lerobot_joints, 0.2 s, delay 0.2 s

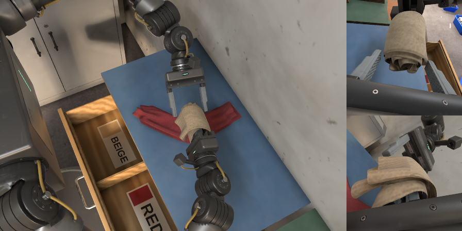R joints 32 42 -30 107 -42 23 158, 524 -124 1050, 20 98 0, 25 -5 97, 6. L joints 96 16 -110 89 -14 28 -101, 531 -93 1045, -18 -83 -53, -98 21 0, 82. Torso joints 751. Base. Camera 242 -523 1926, 23 43 -87, 91 -42 4
{"right_j1.pos": 32.1, "right_j2.pos": 41.9, "right_j3.pos": -29.5, "right_j4.pos": 106.6, "right_j5.pos": -41.9, "right_j6.pos": 23.3, "right_j7.pos": 157.9, "right_grip.pos": 5, "left_j1.pos": 96.4, "left_j2.pos": 16.4, "left_j3.pos": -110.4, "left_j4.pos": 88.9, "left_j5.pos": -14.3, "left_j6.pos": 28.5, "left_j7.pos": -100.6, "left_grip.pos": 75, "t1.pos": 750.8, "forward.pos": 0.0, "left.pos": 0.0, "turn_left.pos": 0.0}

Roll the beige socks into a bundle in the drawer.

{"right_j1.pos": 32.0, "right_j2.pos": 41.9, "right_j3.pos": -29.5, "right_j4.pos": 106.6, "right_j5.pos": -41.9, "right_j6.pos": 23.4, "right_j7.pos": 158.0, "right_grip.pos": 4, "left_j1.pos": 96.3, "left_j2.pos": 16.1, "left_j3.pos": -110.4, "left_j4.pos": 89.1, "left_j5.pos": -14.2, "left_j6.pos": 27.8, "left_j7.pos": -100.8, "left_grip.pos": 39, "t1.pos": 750.8, "forward.pos": -0.1, "left.pos": 0.0, "turn_left.pos": 0.0}
